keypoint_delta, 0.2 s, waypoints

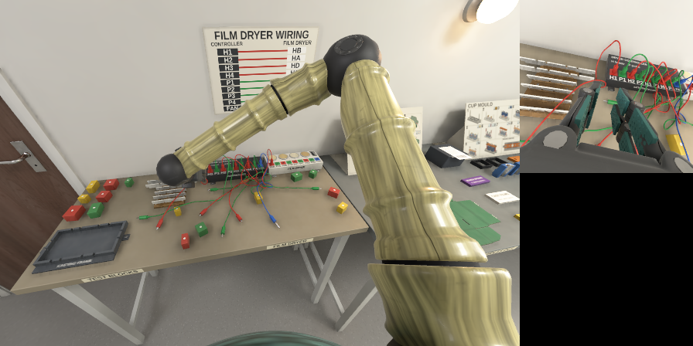R -240 472 592, -5 67 74, 100 0 6, 29. Base. Head -17 38. Camera 609, 0 61 79, 100 0 0

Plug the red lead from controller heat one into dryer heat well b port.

R476491499506526474506526471 B500500500
